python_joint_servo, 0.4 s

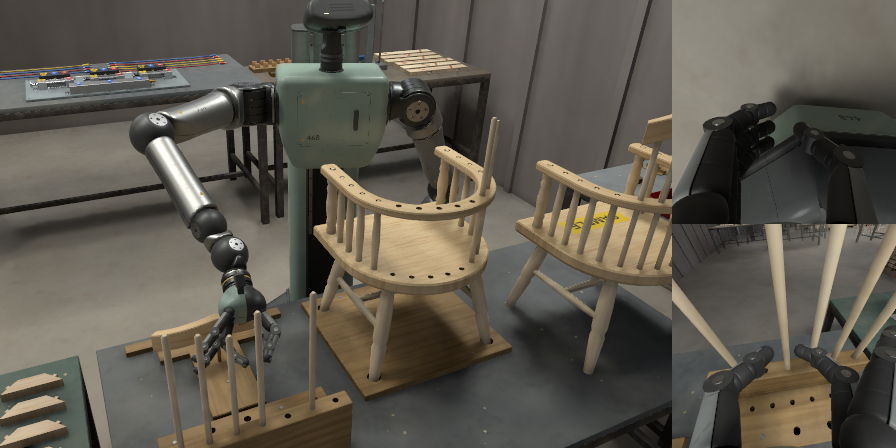R joints 97 41 -124 84 -1 -24 -159, 829 -222 834, 90 20 -39, 22 -98 0, 23, tips 0 -21 145, 23 102 130, 0 20 146, -23 101 131. L joints -10 29 -118 49 25 -24 -74, -140 295 212, 0 -2 -100, 100 1 0, 20, tips 0 20 145, 23 -18 146, 0 -18 146, -23 -18 146. Torso joints 555. Base. Camera 1656 -192 1566, -87 12 -48, 12 99 3
right.servo_j([1.700, 0.715, -2.159, 1.461, -0.025, -0.418, -2.772])
right.gripper.move(0.023)
right.move_thumb(0.000, -0.021, 0.145)
right.move_index(0.023, 0.102, 0.130)
right.move_middle(0.000, 0.020, 0.146)
right.move_ring(-0.023, 0.101, 0.131)
left.servo_j([-0.173, 0.503, -2.065, 0.850, 0.441, -0.420, -1.290])
left.gripper.move(0.020)
left.move_thumb(0.000, 0.020, 0.145)
left.move_index(0.023, -0.018, 0.146)
left.move_middle(0.000, -0.018, 0.146)
left.move_ring(-0.023, -0.018, 0.146)
torso.move(0.555)
base.move(0.000, 0.000, 0.000)

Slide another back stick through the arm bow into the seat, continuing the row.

right.servo_j([1.684, 0.674, -2.146, 1.388, -0.031, -0.392, -2.761])
right.gripper.move(0.021)
right.move_thumb(0.000, -0.019, 0.145)
right.move_middle(0.000, 0.018, 0.146)
right.move_ring(-0.023, 0.103, 0.129)
left.move_index(0.023, -0.019, 0.147)
left.move_middle(0.000, -0.019, 0.147)
left.move_ring(-0.023, -0.019, 0.147)
